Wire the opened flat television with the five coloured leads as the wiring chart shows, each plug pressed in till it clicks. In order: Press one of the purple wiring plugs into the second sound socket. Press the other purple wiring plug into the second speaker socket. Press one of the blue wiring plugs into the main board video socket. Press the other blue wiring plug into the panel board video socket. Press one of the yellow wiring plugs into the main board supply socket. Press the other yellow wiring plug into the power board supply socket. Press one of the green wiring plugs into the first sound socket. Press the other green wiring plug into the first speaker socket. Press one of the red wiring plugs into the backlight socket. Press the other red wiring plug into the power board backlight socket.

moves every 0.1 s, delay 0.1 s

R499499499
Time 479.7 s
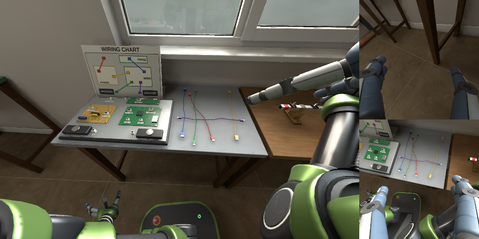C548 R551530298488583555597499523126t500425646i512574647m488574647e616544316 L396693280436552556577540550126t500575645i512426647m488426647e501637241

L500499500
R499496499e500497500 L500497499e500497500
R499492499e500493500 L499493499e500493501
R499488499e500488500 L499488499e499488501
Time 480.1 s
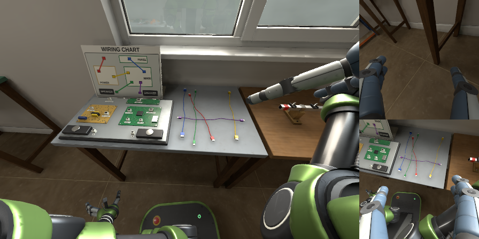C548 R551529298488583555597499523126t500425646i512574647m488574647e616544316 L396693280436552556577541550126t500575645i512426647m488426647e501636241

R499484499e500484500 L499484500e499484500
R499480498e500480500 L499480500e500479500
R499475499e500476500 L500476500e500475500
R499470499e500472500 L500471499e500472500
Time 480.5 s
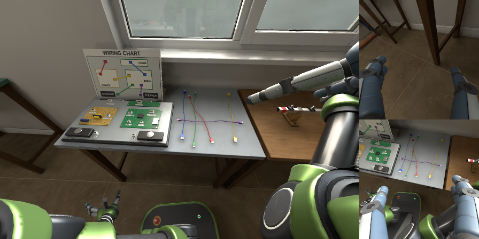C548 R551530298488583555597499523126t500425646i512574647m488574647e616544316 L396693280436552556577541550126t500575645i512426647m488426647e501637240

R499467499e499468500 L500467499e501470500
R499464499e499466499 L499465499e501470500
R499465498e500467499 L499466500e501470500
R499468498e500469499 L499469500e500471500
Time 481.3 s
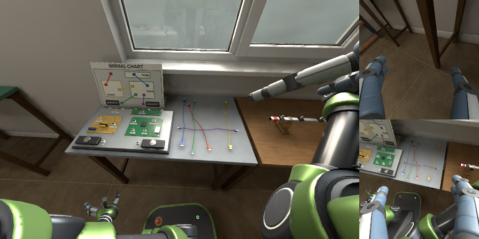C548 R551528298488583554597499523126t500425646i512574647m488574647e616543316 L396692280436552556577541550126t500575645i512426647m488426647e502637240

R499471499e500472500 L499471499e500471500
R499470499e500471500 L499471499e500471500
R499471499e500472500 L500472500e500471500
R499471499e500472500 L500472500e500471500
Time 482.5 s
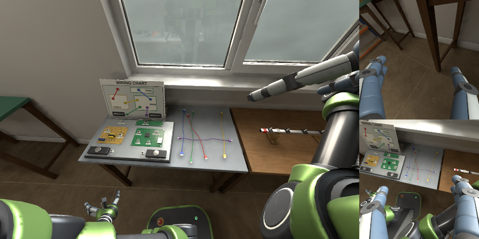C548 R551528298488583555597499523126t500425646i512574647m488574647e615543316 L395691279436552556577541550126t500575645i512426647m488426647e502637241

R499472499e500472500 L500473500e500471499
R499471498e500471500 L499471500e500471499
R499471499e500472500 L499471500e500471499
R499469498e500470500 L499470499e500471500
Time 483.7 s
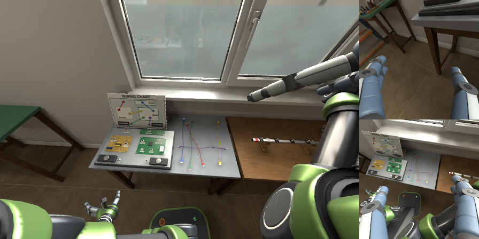C548 R551528298488583554597499523126t500425646i512574647m488574647e615543316 L396692279436552556577541550126t500575645i512426647m488426647e502637241

R499471499e500472500 L499472499e500471499
R499471498e500472500 L499472499e500471499
R499471498e500472500 L499471499e500471499
R498471498e500471500 L499471499e500471500
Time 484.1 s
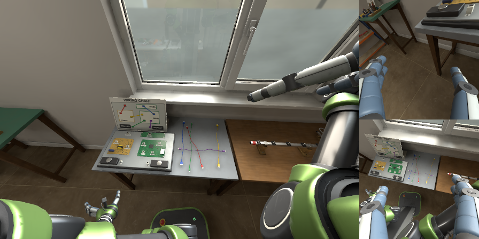C548 R551528298488583554597499523126t500425646i512574647m488574647e615544316 L396692279436552556577541550126t500575645i512426647m488426647e501637241

R498472498e500472501 L499472499e500471500
R498474499e500475501 L499475499e499471499
R499478499e501478501 L499479499e499474499
R499483499e501483501 L500483499e499479499
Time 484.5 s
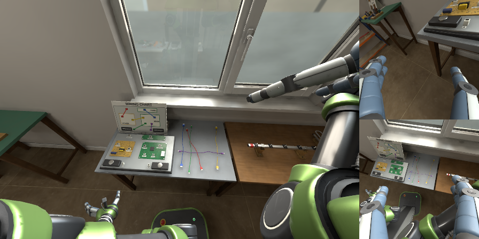C548 R551529298488583555597499523126t500425646i512574647m488574647e615543316 L395693279436552556577541550126t500575645i512426647m488426647e501637241

R499488498 L500488499e500486499
R499492498 Le500492499
hold
L499498499
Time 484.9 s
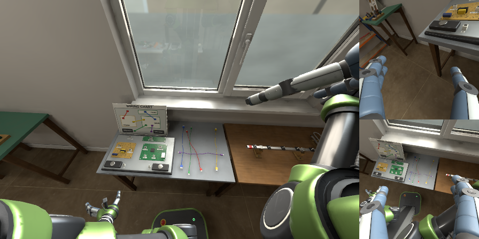C548 R551530298488583555597499523126t500425646i512574647m488574647e616544316 L396694279436552556577541550126t500575645i512426647m488426647e501637241

hold
hold
R498497499 L499498499
R498492499e499493501 L499493499e500493499
R498484498e499485501 L499484499e500484499
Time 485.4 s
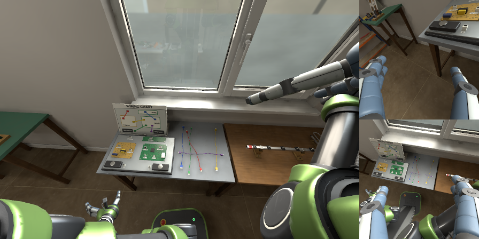C548 R551529298488583555597499523126t500425646i512574647m488574647e615544316 L395693279436552556577541550126t500575645i512426647m488426647e501637241

R499476498e500477500 L499477499e500476499
R499474498e501475500 L499474499e500474499
R499478498e500479500 L499479499e500478499
hold
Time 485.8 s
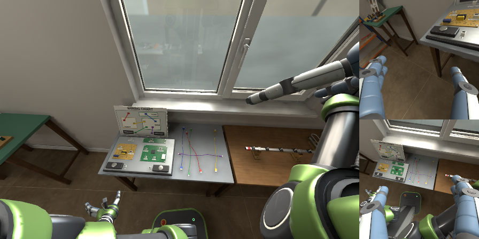C548 R551530298488583554597499523126t500425646i512574647m488574647e616545316 L395693279436552556577541550126t500575645i512426647m488426647e501638241

L500494499
hold
hold
L499499499
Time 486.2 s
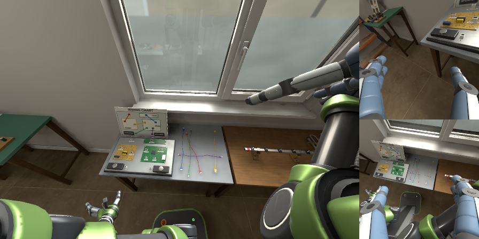C548 R551530298488583554597499523126t500425646i512574647m488574647e616544316 L396693279436552556577541550126t500575645i512426647m488426647e501636240

hold
hold
B499499499
B492492494
B482480485
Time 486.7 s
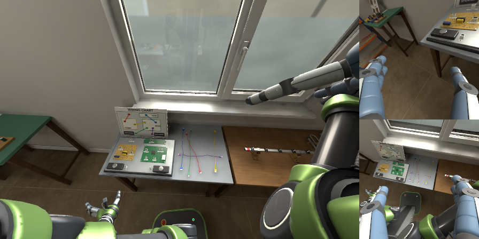C548 R551530298488583555597499523126t500425646i512574647m488574647e616544316 L396693279436552556577541550126t500575645i512426647m488426647e501637240

B471469477
B464462471
B461460469
B463461471
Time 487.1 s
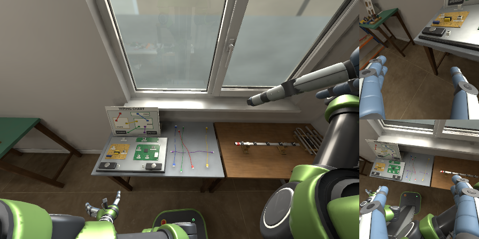C548 R551530297488583555597499523126t500425646i512574647m488574647e621543310 L396693279436552556577540550126t500575645i512426647m488426647e505636239

B469468476
B479479483
B491491492
hold
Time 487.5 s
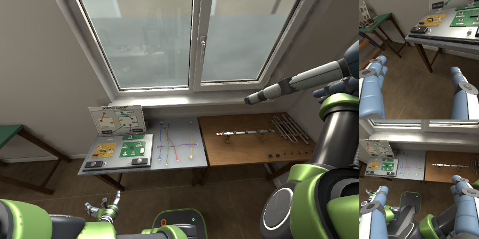C547 R550530298487583555597499523126t500425646i512574647m488574647e611543319 L394693280435552556576541550126t500575645i512426647m488426647e498637242

hold
hold
hold
hold
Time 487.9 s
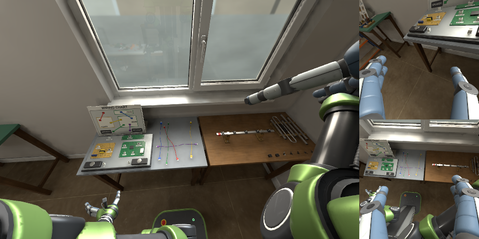C548 R551530298488583554597499523126t500425646i512574647m488574647e617544315 L396694279436553556577540550126t500575645i512426647m488426647e503636239

hold
hold
hold
hold
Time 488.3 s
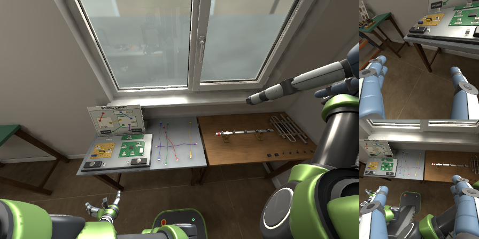C548 R551530298488583555597499523126t500425646i512574647m488574647e615544317 L395693280436552556577541550126t500575645i512426647m488426647e500637241

hold
hold
hold
hold
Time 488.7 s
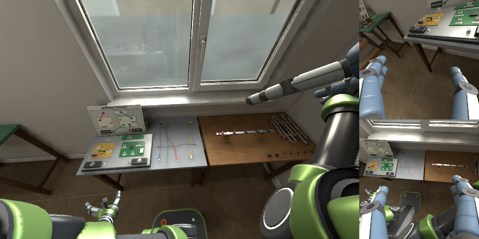C548 R551530298488583554597499523126t500425646i512574647m488574647e616544316 L396693279436552556577541550126t500575645i512426647m488426647e502636240

hold
hold
hold
hold
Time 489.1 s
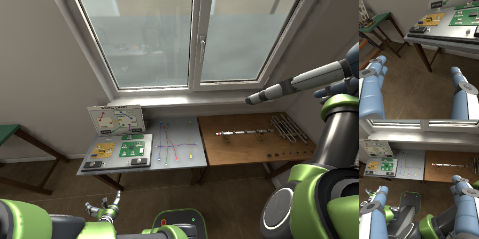C548 R551530298488583555597499523126t500425646i512574647m488574647e615544316 L396693279436552556577541550126t500575645i512426647m488426647e501637240

hold
hold
L499500499
hold
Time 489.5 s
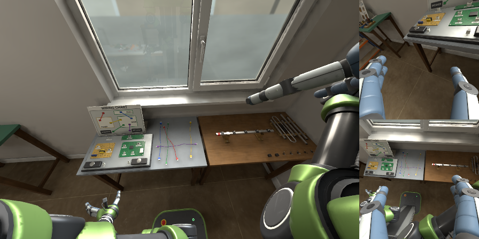C548 R551530298488583555597499523126t500425646i512574647m488574647e616544316 L396693280436552556577541550126t500575645i512426647m488426647e501637241

hold
hold
hold
hold
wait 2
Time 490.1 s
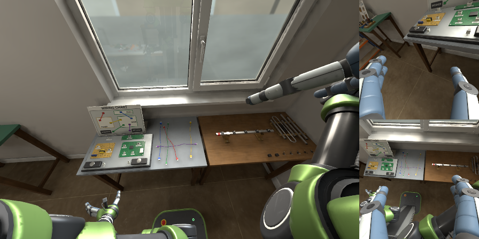C548 R551530298488583555597499523126t500425646i512574647m488574647e616544316 L395693279436552556577541550126t500575645i512426647m488426647e501637240

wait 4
R497500498499499501500
R496501497498498502500
R494503496496496503500
R492504494494494505500
R489505493492491507500
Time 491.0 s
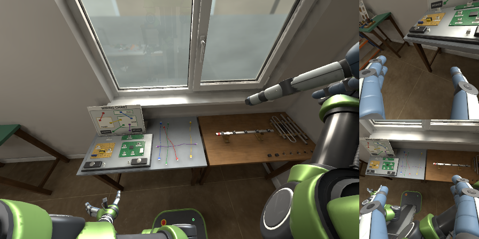C548 R550530298485584552597502526126t500425646i512574647m488574647e615546317 L395693280436552556577541550126t500575645i512426647m488426647e501637241

R487506491490489509500
R485506488488487510500
R484506486486486512500
R484505483483484514500
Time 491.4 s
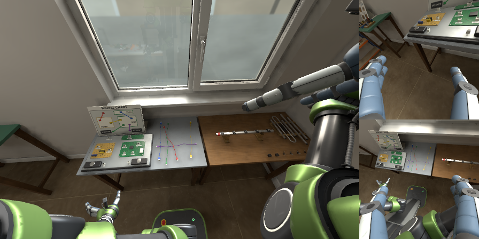C548 R547532295473587542593512534126t500425646i512574647m488574647e613551320 L395693280436552556577541550126t500575645i512426647m488426647e501637241

R483504481481482515500
R484502478478480517500
R485499477476478518500
R488495475474477520500
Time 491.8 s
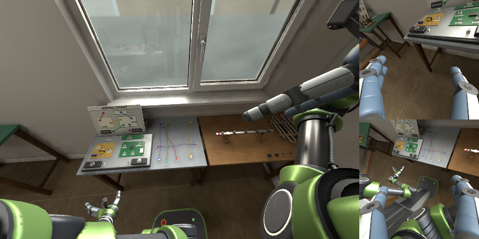C548 R541534289452586515580537547126t500425646i512574647m488574647e607567325 L395693279436552556577541550126t500575645i512426647m488426647e501637241

R491490475471475521500
R496486475469474521500
R501482477466473522500
R506478481464472522500
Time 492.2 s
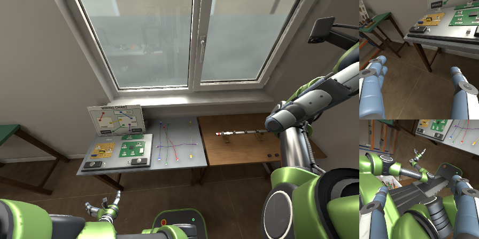C548 R538531281436575480559563550126t500425646i512574647m488574647e600581328 L395693279436552556577541550126t500575645i512426647m488426647e501637240

R512474487461472522500
R518471496459471522500
R523470506456470522500
R527471517454470522500
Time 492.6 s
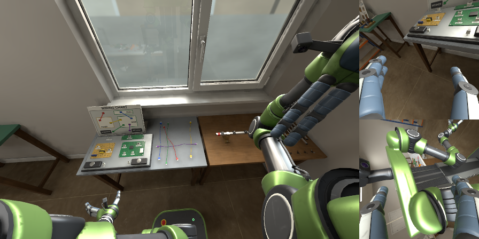C548 R541523275435542437528591532126t500425646i512574647m488574647e587601327 L396693279436552556577541550126t500575645i512426647m488426647e501637240

R529473530452469521500
R530478544450469520500
R528486558449468518500
R525496571447468517500
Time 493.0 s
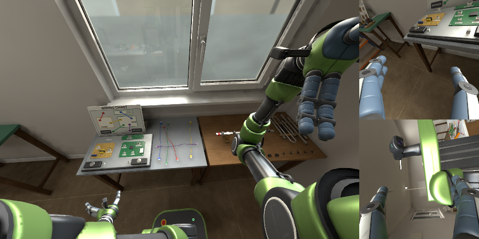C548 R553512285461482410500598480126t500425646i512574647m488574647e569627315 L396693279436552556577541550126t500575645i512426647m488426647e501637240

R519508582446468515500
R511521590445468514500
R501536596444468512500
R490552599444468510500
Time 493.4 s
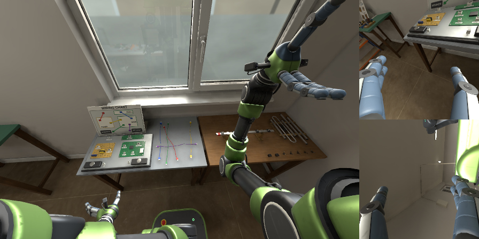C548 R560513311498429429501571429126t500425646i512574647m488574647e557643295 L396693279436552556577541550126t500575645i512426647m488426647e501637240

R478569598443468508500
R467585592444469506500
R457599583444469504500
R446615574443467503500
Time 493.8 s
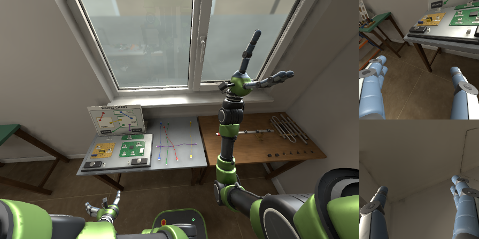C548 R556530339519404478523527406126t500425646i512574647m488574647e552652277 L396693279436552556577541550126t500575645i512426647m488426647e502637240

R436630567440464503500
R431638559438462505500
R431637550438464508500
R435632540440467511500
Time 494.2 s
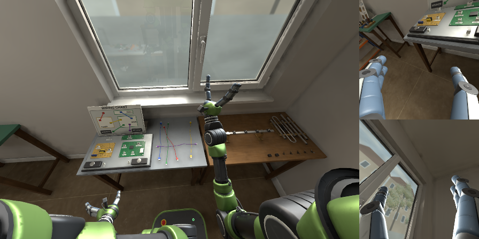C548 R535573366517417553561466428126t500425646i512574647m488574647e553656249 L396693280436552556577541550126t500575645i512426647m488426647e502637241

R441625528441472513500
R447621516442477515500
R454615503443483516500
R461606492445488516500
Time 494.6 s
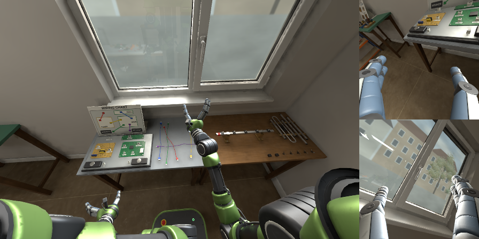C548 R519609376504459591580447473126t500425646i512574647m488574647e555656245 L396693280436552556577541550126t500575645i512426647m488426647e502637240

R467595483449492516500
R473583477452496515500
R478573473456499513500
R482563470460501510500
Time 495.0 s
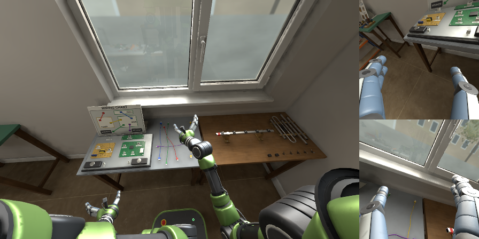C548 R506645372495520598591460513126t500425646i512574647m488574647e555656245 L396693280436552556577541550126t500575645i512426647m488426647e502637241

R486555468464502508500
R489547467467503506500
R491541468470503505500
R493534469474503503500
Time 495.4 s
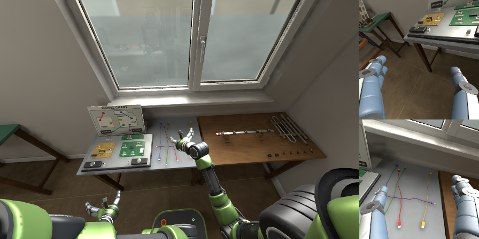C548 R502662364494552585594474523126t500425646i512574647m488574647e555656245 L396693280436552556577541550126t500575645i512426647m488426647e502637241

R494528472478503502500
R496522476481503501500
R497517480485503501500
R498512485489502500500
